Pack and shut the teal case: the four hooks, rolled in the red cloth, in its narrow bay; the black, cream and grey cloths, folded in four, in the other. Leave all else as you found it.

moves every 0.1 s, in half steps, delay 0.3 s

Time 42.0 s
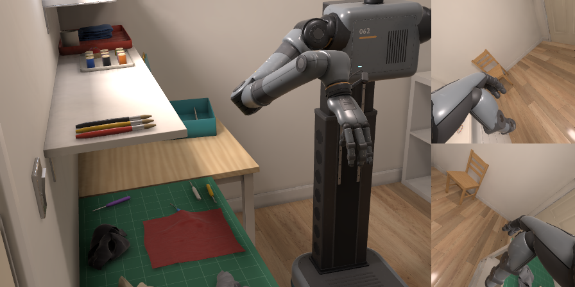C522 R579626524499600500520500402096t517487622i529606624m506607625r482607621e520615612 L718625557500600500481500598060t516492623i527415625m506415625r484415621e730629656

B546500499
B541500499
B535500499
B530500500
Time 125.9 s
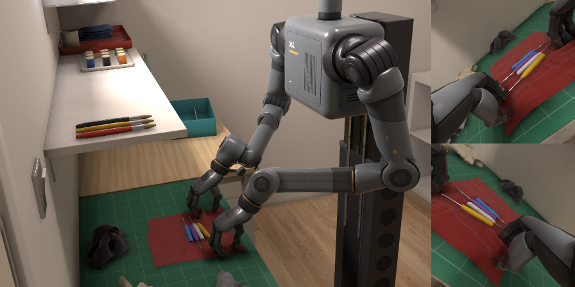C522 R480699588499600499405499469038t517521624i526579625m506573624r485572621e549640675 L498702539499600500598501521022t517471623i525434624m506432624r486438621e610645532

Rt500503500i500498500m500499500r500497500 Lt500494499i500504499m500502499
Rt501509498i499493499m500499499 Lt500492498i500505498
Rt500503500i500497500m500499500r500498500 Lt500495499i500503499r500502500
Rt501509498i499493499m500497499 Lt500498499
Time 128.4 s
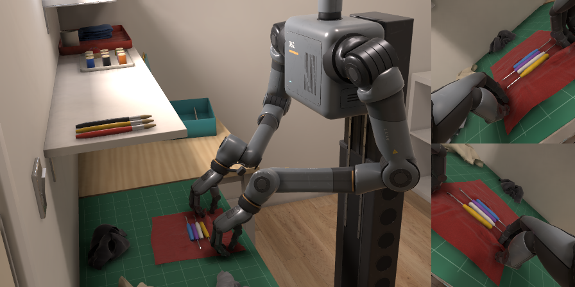C522 R480699588500600499405499469016t517532624i525565625m506564625r486562621e549640675 L498702539500600500598501521006t517462622i525441624m506438624r486443621e610645532

Rt500502500i500498500m500500499r500497500 Lt501485495i499507497m500504498r500504500
Rt500508498i500496498m500499499 Lt501485495i499508497m500505498
Rt501514496i499492498m500497499 Lt501489496i499507498
Rt502517494i499489497m500495499 Lm500503499
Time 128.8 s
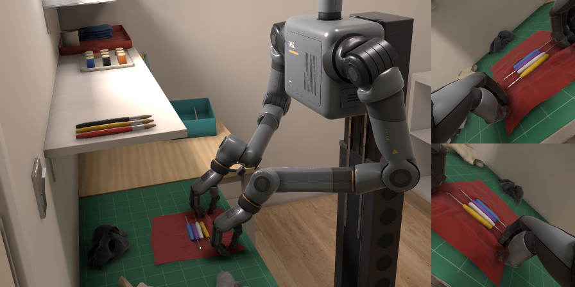C522 R480699588499600499405499469011t517535623i525564625m506561625r486560621e549640675 L498702539499600500598501521007t517463623i525441625m506439625r487443621e610645532

Ri499490497r500499500 Lt502492497i499507498m500502500r500501500
Rt501510496i499491497m500496499r500498500 Lt500508504i500499501m500499502r500502500
Lt500505504i500502501m500501502r500505500
Lt500503503i500502501m500503501
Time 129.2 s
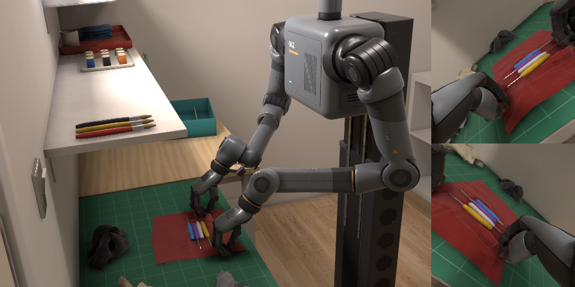C522 R480699588499600499405499469000t518545621i525560624m506558624r487557621e549640675 L498702539500600500598500521000t517454620i524444624m506443623r487445621e610645532

Ri499490497m500496498r500499500 Lt500498501i500504501m500504501r500505500
Lt500496500i500505500m500505500
Li499506499m500505500
Rt501510496 Lm500506499r500501500
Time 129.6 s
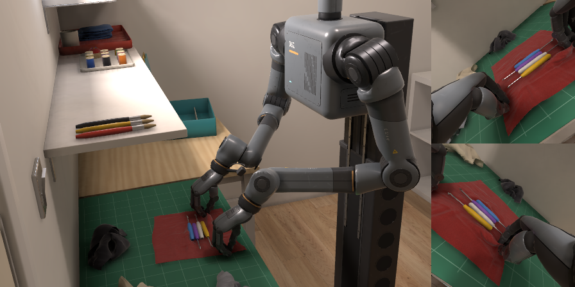C522 R480699588500600499405499469000t518546620i525560624m506558624r487555621e549640675 L498702539499600500598501521000t517458623i524445625m506444625r487449621e610645532

Lt501493498i499506498m500502499
Lt502485495i499510496m500504497
Lt503478491i499514494m500505496
Rr500499500 Lt503477491i499515494m500506497
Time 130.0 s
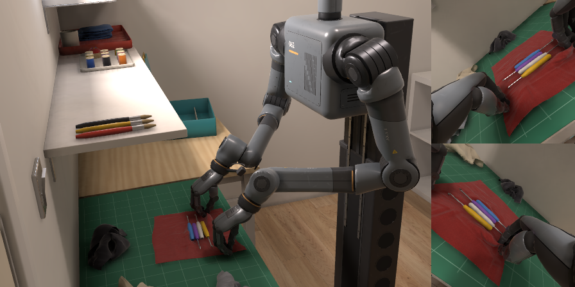C522 R480699588500600499405499469000t517546621i525560624m506558624r487555621e549640675 L497702539499600500598501521000t516458625i524448625m506448625r487452621e610645532

hold
hold
R502502501t501508497m500496499 L499502497t504482493i499512495m500505498r500499500
R502498501t501500500i500494499m500499500r500503500 L499498497t503490496i499507497m500503499r500498500
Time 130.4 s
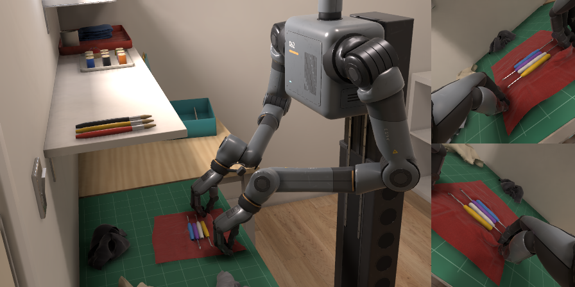C522 R480699588499600499405499469000t517546621i525560624m506558624r487554621e549640675 L498702539500600500598500521000t515455624i524449625m506449624r487452621e610645532

R500494500t500491502i500499499m500501500r500506500 L500494500t502504499i500496500m500495500r499493500
R500490500t499487503i500501500m500503500r499506500 L500490500t501503500i500500499m500499500r500496500
R500488500t499485502i500505500m500505500r499506500 L500488500t501508500i501494500m500494500r499492500
R500488500t500492502i500503501m500503501r500503500 L500488500t501504500i500498499m500498500r500497500
R500490500t500494500i500505500m500505500r500505500 L500490500t501508500i501493500m500493500r499493500
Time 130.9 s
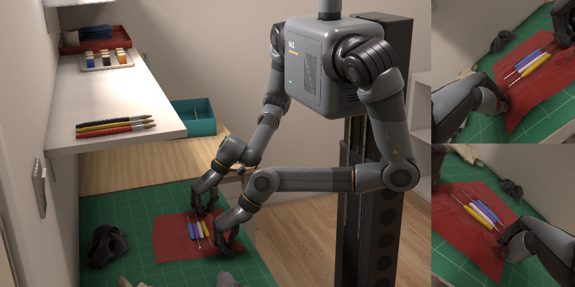C522 R481699588500600500405500469000t517544621i525559624m506558624r487557621e549640675 L498702539500600500598500521000t516457624i524447625m506448625r487450621e610645532

R500490500t500498500i500502500m500503500r500503500 L500490500t500502500i500498500m500498500r500498500
R500492500t500495500i500505500m500505500r500505500 L500492500t500507500i501494500m500494500r499493500
R500492500t500498500i500502500m500502500r500502500 L500492500t500502500i500498500m500498500r500498500
R502494501t500495500i500505500m500505500r500505500 L502494501t500507500i501493500m500493500r499493500
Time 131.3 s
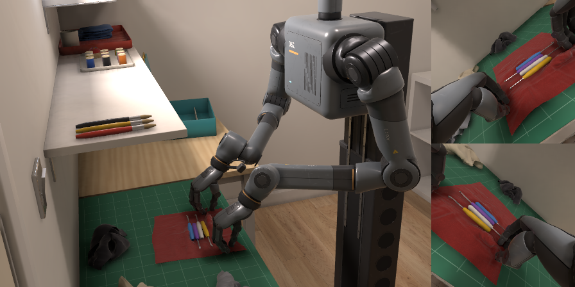C522 R481696589500600500405500469016t517531624i525563625m506563625r486562621e549640675 L498699539500600500598500521004t517463624i524443624m506443624r487443621e610645532

R506494502499500502500t500498500i500502500m500502500r500502500 L503496502501500503500t500502500i500498500m500498500r500498500
R512496501498500506500t500494500i501506500m500505500r499506500 L509496504499500504500t500507500i501493500m500493500r499493500
R516496501497500508500t500498500i500502500m500502500r500502500 L514496504498500506500t500502500i500498500m500498500r500498500
R519496503497500508500t500494500i501506500m500506500r499506500e516492516 L516496506499500509500t500507500i501493500m500493500r499494500
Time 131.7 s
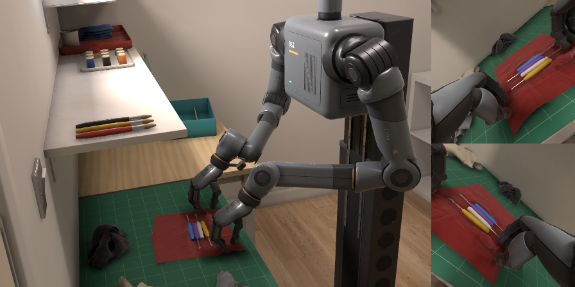C522 R481695589500600500405500469024t517527624i525567625m506567624r486567621e549640676 L498697539500600500598500521014t517468624i525438625m506438624r486437621e611645532

R523496506496500509500t500498500i500501500m500502500r500501500 L519496508498500511500t500502500i500498500m500498500r500499500
R524496507497500512500t500493500i501506500m500506500r499506500 L521496509497500512500t500507500i501494500m500494500r499494500
R528498504497498512500t500498500i500501500m500501500r500502500 L521498509498500513500t500502500i500499500m500499500r500498500
R528498504496498514500t500494500i501506500m500506500r499506500 L521498509497500515500t500507500i501494500m500494500r499493500
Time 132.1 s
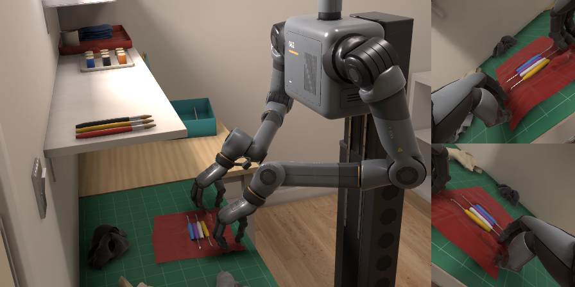C522 R484694589495600498405495469033t517522624i526572625m506572624r485572621e552639678 L500697540495600499598505521025t517474624i525432625m506432625r486432621e615643533

R527498506496500514500t500498500i500502500m500502500r500501500 L523498508496500514500t500502500i500498500m500498500r500498500
R527498506496500514500t500493500i501506500m500506500r499506500 L522500510497500515500t500507500i501493500m500493500r499494500
R526498505496500514500t500498500i500501500m500501500r500502500 L519500508497500515500t500502500i500499500m500498500r500499500
R523498506496500514500t500493500i501506500m500506500r499507500 L518498505497500515500t500507500i501494500m500494500r499494500e528482516
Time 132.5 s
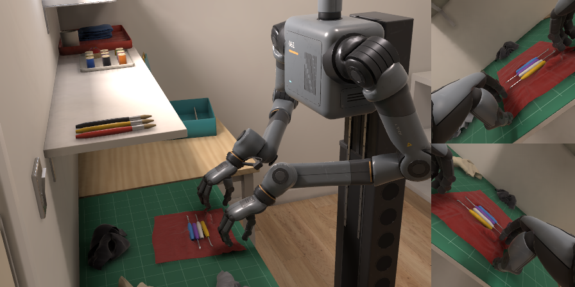C522 R489693590485599495406484468042t516518624i526576625m506576624r485577621e559637681 L505696542485599497597515521035t517479624i526428625m506428625r485427621e623639537

R519500503494498513500t500498500i500502500m500502500r500502500 L516498506498502513500t500502500i500499500m500499500r500498500e524484511
R513500502494498513500t500494500i501507500m500507500r499506500 L512500503497502512500t500507500i501493500m500494500r499493500e518486517
R509500501497500512500t500498500i500502500m500502500r500501500 L509502501497500512500t500502500i500498500m500498500r500498500e513486521
R505502503497500512500t500494500i501506500m500506500r499506500 L504502501498500513500t500506500i501493500m500493500r499494500e509488526
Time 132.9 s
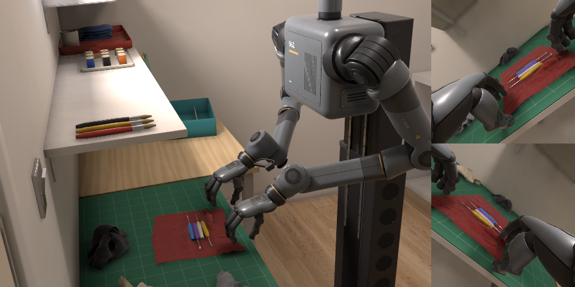C522 R495692592475596492409474469052t516512624i527581625m506581625r484581621e566634684 L509695544474596494594527520045t517484624i526423625m506422625r485422621e630635542

R503504502495500511500t501497500i500502500m500502500r500502500 L503504499498500511500t500502500i500498500m500498500r500499500e505492528
R503508502495500511500t501494500i501506500m500506500r499506500 L503508499498500511500t500507500i501494500m500493500r499494500e505496503
R502512501495500511500t500497500i500503500m500503500r500503500 L503512502498500513500t500502500i500498500m500498500r500498500e502502472
R502514501497500512500t500495500i500505500m500505500r500505500 L504518505499500512500t500507500i501494500m500493500r499493500e498508441
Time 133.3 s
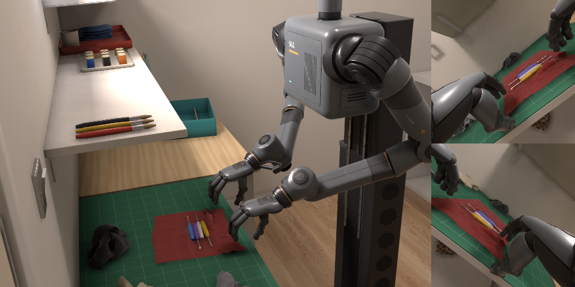C522 R497692592466593488412464469062t516508624i527586625m506586625r484586621e569633685 L511695544465593493591536518056t517489624i527417625m506417625r484417621e634632546

R503516499497500512500 L503518502499500512500t500503500i500498500m500498500r500497500e493510421
R503518499495500511500t500495500i500505500m500505500r500505500 L502518501498502513500t500508500i501493500m500493500r499493500e487510419
R502520501495500511500i500503500m500503500 L502520501498500513500t500503500i500497500m500497500r500497500e483508431
R503520502497500512500t500496500i500504500m500504500r500504500 L502520501499500512500t500507500i501492500m500493500r499493500
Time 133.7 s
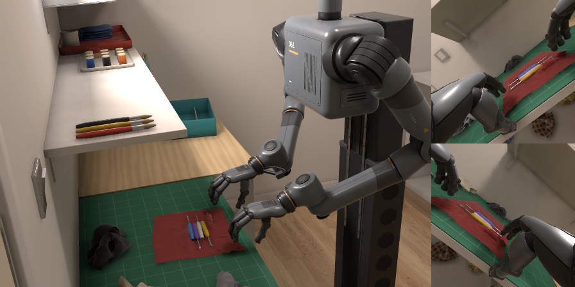C522 R497695592458590485415455471073t517502624i528591625m506591625r483592621e569633685 L511698545457590491588544518066t517494624i527412625m506412625r484412621e634632542

R503520502498500511500t500497500i500503500m500503500r500503500 L502520501498500511500t500503500i500497500m500497500r500497500
R502520501496498509500t500496500i500504500m500505500r500504500 L503522502498500511500t500506500i501494500m500494500r499494500
R502520501496498509500 L503520502499500509500i500497500
R500518500497500508500t500496499i500503500m500504500r500504500 L501518498499500509500t501505499i500497500m500494500r499494500
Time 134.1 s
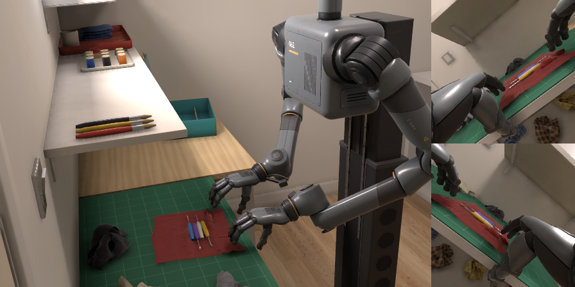C522 R498699592450585483420447472083t517497624i528596625m506596625r483597621e567633685 L511702545449585490584552517079t516501624i528406625m506406625r483406621e631634526

R500516500497500508500i500503500m500503500r500503500 L500516500500502507500i500497500
R502514501t500496499i500503499m500504500r500504500 L503514499499502504500t500504499i500496499m500496500r500496500
R503510499498500503500 L502512501499500504500t500503499
R500506500
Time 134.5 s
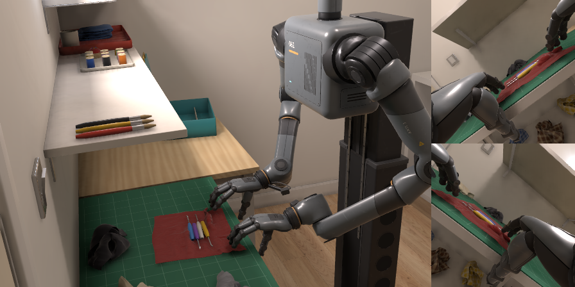C522 R498703592444581480424441473092t517493624i529601625m506601625r483601621e564635683 L512706545442581488579559516092t516507624i528400625m506399625r483399621e626636521

Li500499500
hold
hold
hold
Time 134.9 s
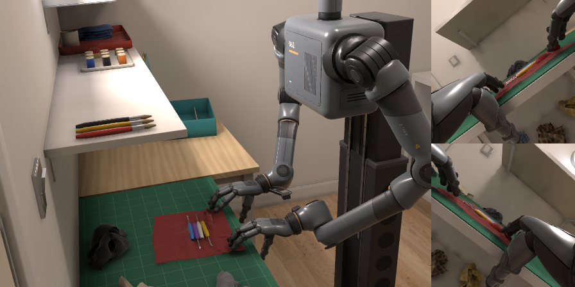C522 R498705592442579479426438474096t516489622i528600625m506605625r482604621e563636682 L512709545439579488577562515096t517511622i529396624m506396625r482395621e624636519

R502502501 L500502500
R502506501 L500506500
R503510499 L500508500
R503512499 L500510500
R503512499 L500510500
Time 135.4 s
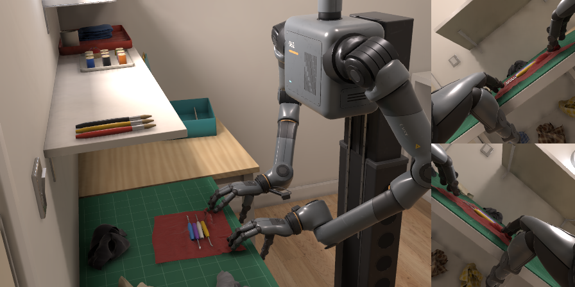C522 R498706592442579479426438474096t516489622i528600625m506605625r482605621e563636682 L512709545440579488577561515096t517511622i529396624m506396625r482395621e624636519

R502512501 L500510500
R502510501 L499508502
R503508499i500505499 L497506501
L498504499
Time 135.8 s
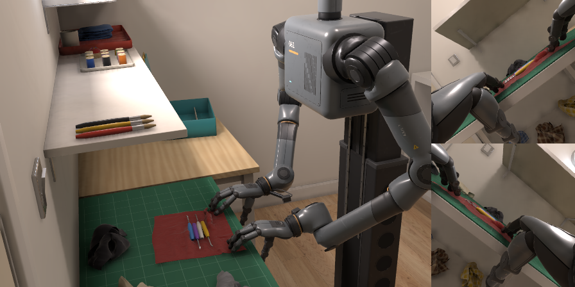C522 R499708592442579479426438474096t516489622i528600625m506605625r482605621e562637681 L512711545440579488577562515096t517511622i529396624m506396625r482395621e623637518

Ri500503499
hold
hold
R500502500i500499500 L503502499
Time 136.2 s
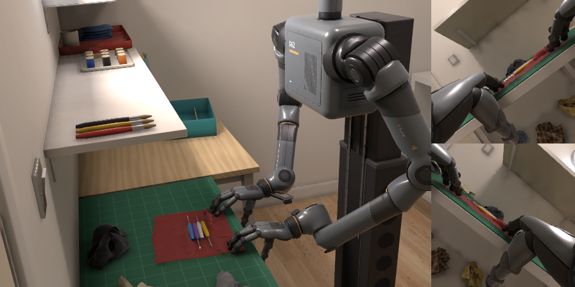C522 R499710592442579479426438474096t516489622i529605624m506605625r482605621e562637680 L511712545439579488577562515096t517511622i529395624m506395625r482395621e622638518

R502502501 L504502501
R504502501i500499500m500499500 L506502502m500501500
R506502502 L508502503m500502500
R508502503i500499501m500498500 L511502502
R511502502i500498501 L511502502m500503500
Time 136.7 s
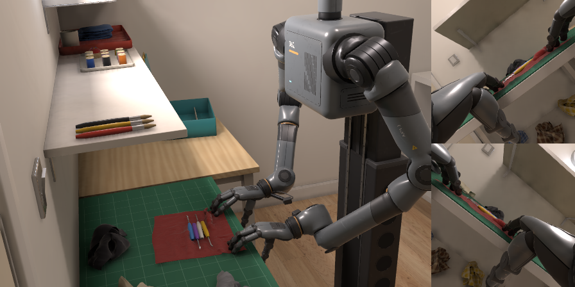C522 R499710592442579479426438474096t516489622i529605624m506606624r482605621e562637680 L512712545439579488577562515096t517511622i529395624m506394625r482395621e622637518

R512500503m500497501 L512502503i500502501
R512500503 L514500504
R514502504i500497501m500497501 L517500504m500504501
R517502504m500497500 L517502504i500502501
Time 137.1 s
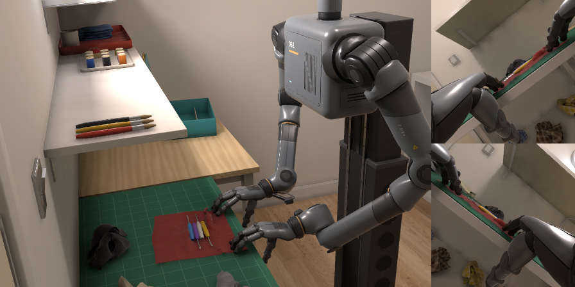C522 R501710593442579479426438474096t516489622i529606623m506607624r482605621e563637681 L514712545439579488577562515096t517511622i529394624m506393624r482395621e623637518

R517502504m500496500 L516502506
R515502503 L517502504i500503501
R516500506i500497501 L518502505m500504501
R516500506m500496501 L518502505m500504501
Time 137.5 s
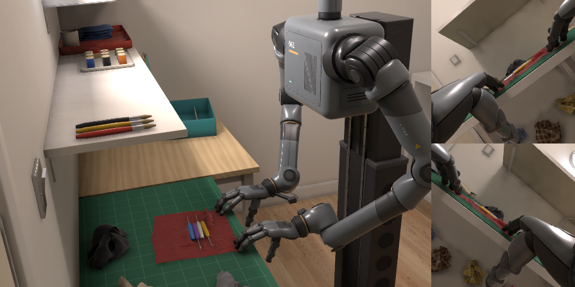C522 R504710594442579479426438474096t516489622i529605624m506606625r482605621e564636681 L517712546439579488577562515096t517511622i529395624m506394624r482395621e624636518

R516502506i500497501 L518502505m500504501e513494509
R517502504i500497501 L518502505m500505500e513494509
R517502504 L517502504e509496504
R514502504i500497501 L517502504e507496500
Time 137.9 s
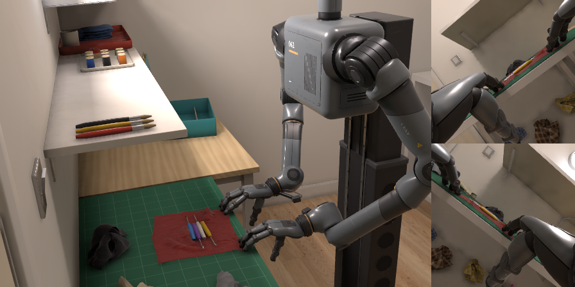C522 R507710594442579479426438474096t516489622i529605624m506605624r482605621e565635682 L520712547439579488577562515096t517511622i529395624m506394625r482395621e626635518

R514502504 L517502504e507496500
R512502503i500496501 L514502504m500504501e504496501
R511502502m500495501 L512504503
R511502502 L511504502
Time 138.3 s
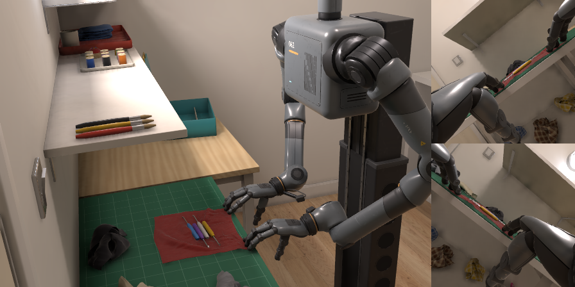C522 R510710595442579479426438474096t516489622i529605624m506606625r482605621e566635683 L524712548439579488577562515096t517511622i529396624m506395624r482395621e629634519

Ri500495501 Lm500504501
Ri499494501
R502502501
Ri499493502 Lm500505501
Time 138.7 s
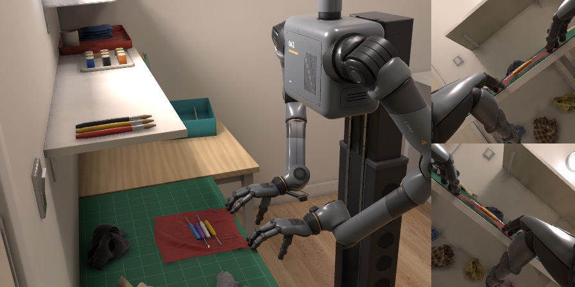C522 R512710596442579479426438474096t516489622i529604624m506605625r482605621e567634683 L526712549439578488577562515096t517511622i529396624m506394624r482395621e629633519

Ri499491502m500496500
Ri499490503
R502500501i499489503 L502500501
R502498501i499488503 L500496500
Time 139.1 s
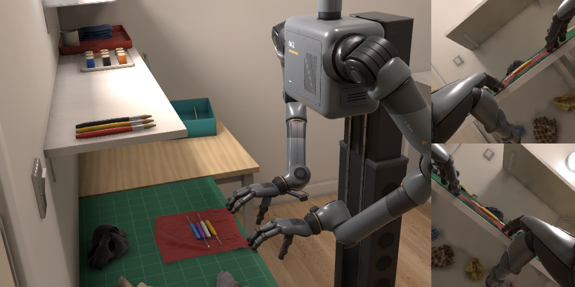C522 R512710596442578479426438474096t516489622i529603624m506604625r482605621e567634683 L526712549439578488577562515096t517511622i529396624m506394625r482395621e629633519

R499496502i499488502m500499500 L500494500
R499494502i499489502m500501500 L498492499i500499499
R496496499m500503500 L494492498
R489498498m500503500 L488496497i500497499m500498499
R482500495i499492502 L482498495m500497499
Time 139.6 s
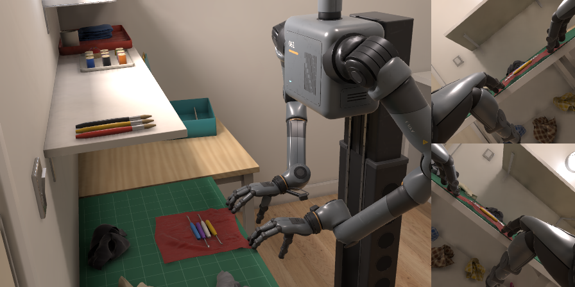C522 R512709596442579479426438474095t516489622i528598626m506601625r482605621e567634684 L526711549440579488577562515096t517511622i529398625m506397625r482395621e630632518

R471502493 L476500493m500496499
R464504493i500497500 L470500492m500498500
R460504492i500500499 L465500491
R460506492i500503499 L465500491
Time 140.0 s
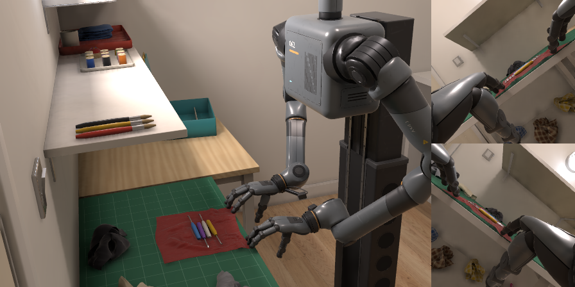C522 R511708595442578479426438474093t516489622i528592627m506604625r482605621e567634684 L524710548440579488577562515096t517511622i529399625m506397625r482395621e630633518

R462506492i500504499 L467500492
R470502492i500502500 L474500492
R477500494i500501500 L484500494
R488502497 L489500498
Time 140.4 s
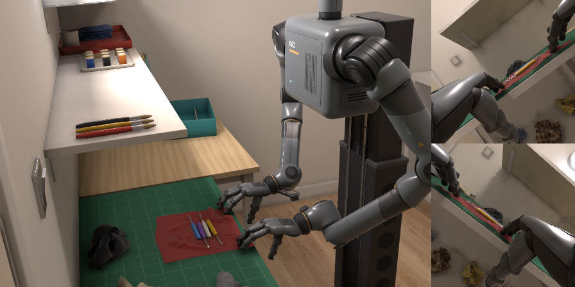C522 R504708594442578479426438474093t516489622i528593626m506605625r482605621e564635682 L517710546440579488577562515096t517511622i529398625m506395625r482395621e626635518

R496506499 L496504499
R499510502i500501500 L500508500
R497512501 L500510500
R496510499i500498500 L500508500
